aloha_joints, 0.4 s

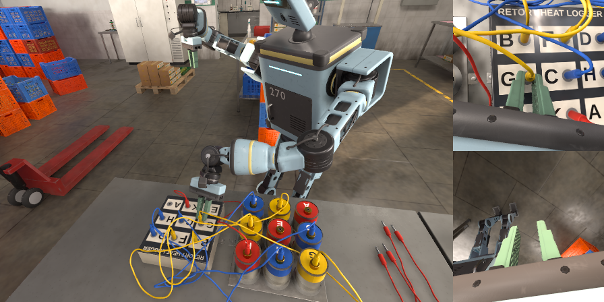R joints 143 75 -94 115 115 -115 46, 327 -387 438, 0 0 -100, 0 -100 0, 26. L joints 86 18 -89 72 41 -78 90, 636 157 102, 49 27 -83, 49 -87 0, 12. Torso joints 490. Base. Camera 820 614 710, -44 -68 -58, -82 57 -4
[1.507, 0.322, -1.554, 1.253, 0.713, -1.368, 1.572, 0.11, 2.497, 1.302, -1.643, 2.014, 2.012, -2.005, 0.808, 0.24, 0.490, 0.000, 0.000, 0.000]

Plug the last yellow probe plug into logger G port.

[1.487, 0.316, -1.558, 1.232, 0.699, -1.343, 1.574, 0.00, 2.499, 1.299, -1.642, 2.011, 2.012, -2.006, 0.807, 0.24, 0.489, 0.000, 0.000, 0.000]
